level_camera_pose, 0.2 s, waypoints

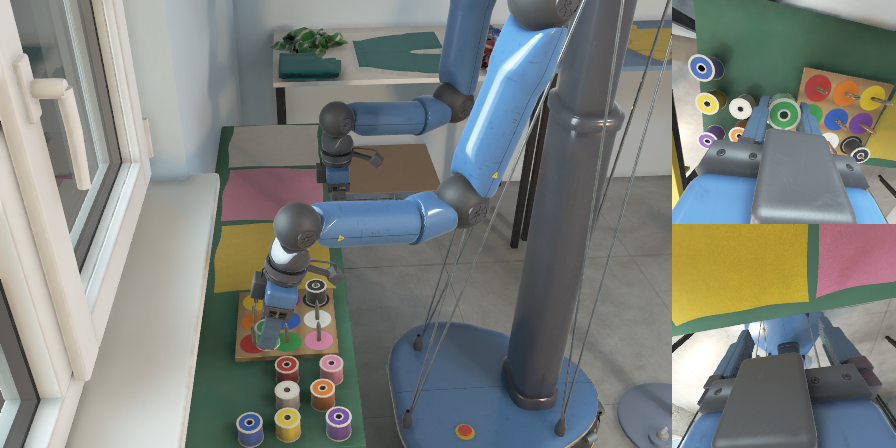R 0 866 1368, 0 100 0, -7 0 100, 94. L -121 833 920, -26 96 -3, -6 1 100, 41. Base. Camera 1682, 0 55 83, 100 0 0
R500717592500600500493500600094 L470708480474596497494501600041 B500500500

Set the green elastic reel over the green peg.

L473708489474596498494501600039
